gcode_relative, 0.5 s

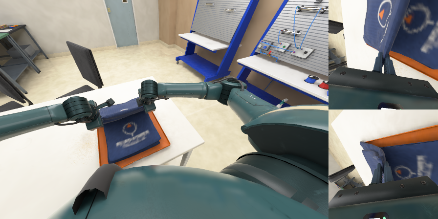R 530 -124 164, 53 1 -85, -85 0 -53, 7. L 534 104 168, 55 1 -84, -84 -1 -55, 7. Base. Camera 102 -35 580, 62 -30 -72, -43 -90 0

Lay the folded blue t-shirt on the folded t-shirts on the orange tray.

T1 G91 G1 X-44.1 Y0.0 Z-37.3 A0.2 B2.1 C0.0 S5.0
T2 G91 G1 X-43.2 Y-0.5 Z-37.0 A0.0 B2.4 C0.0 S4.4
